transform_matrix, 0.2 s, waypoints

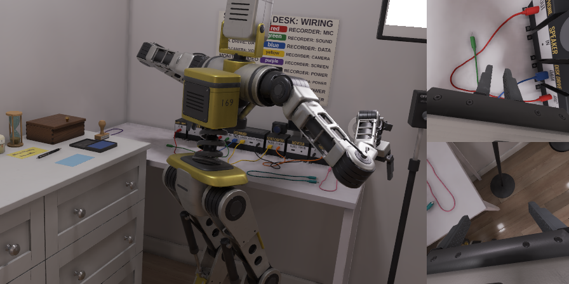R 385 -321 882, 46 8 -88, 17 -99 0, 110. L 246 534 839, -4 37 -93, 100 8 0, 22. Base. Camera -958 -1161 1346, 60 76 -26, 79 -60 8
right matrix: 0.869 0.172 0.464 0.385 0.151 -0.985 0.082 -0.321 0.471 -0.002 -0.882 0.882; gripper: 0.110
left matrix: -0.075 0.997 -0.036 0.246 0.924 0.083 0.374 0.534 0.375 -0.005 -0.927 0.839; gripper: 0.022
base: 0.000 0.000 0.000

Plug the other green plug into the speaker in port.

right matrix: 0.869 0.170 0.464 0.385 0.151 -0.985 0.078 -0.321 0.470 0.003 -0.882 0.882
left matrix: -0.219 0.970 -0.102 0.222 0.891 0.242 0.384 0.553 0.397 -0.007 -0.918 0.839
